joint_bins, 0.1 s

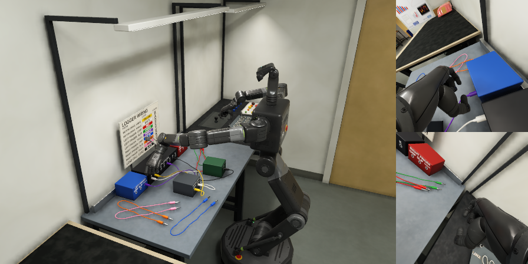R joints 74 90 -82 122 65 -51 36, 401 -386 999, 0 0 -100, 100 8 0, 16, tips 17 25 106, 17 69 107, 6 44 74, -10 40 66, -22 39 60. L joints 90 41 -111 68 59 -82 136, 592 424 938, 25 2 -97, 9 -100 0, 16, tips 17 -25 107, 17 -69 107, 7 -43 74, -10 -40 66, -21 -39 59. Torso joints 357. Base. Camera -317 1736 1947, 37 -83 -43, -91 -41 -1

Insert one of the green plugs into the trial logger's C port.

128 128 128 128 128 128 128 44 128 128 128 128 128 128 128 128 128 128 128 128 128 128 128 128 128 128 128 128 128 128 42 128 128 128 128 128 128 128 128 128 128 128 128 128 128 128 128 126 126 122
